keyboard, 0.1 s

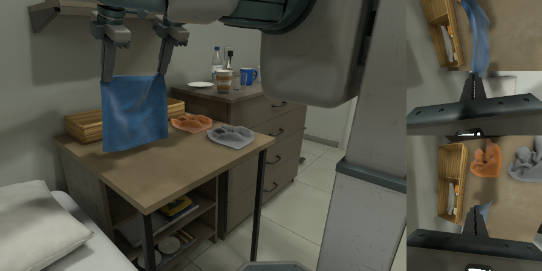R -147 114 927, -30 91 29, 66 42 -63, 3. L -291 114 777, -30 91 29, 65 42 -63, 4. Base. Camera 1160, 0 37 93, 100 1 0

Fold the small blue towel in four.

-
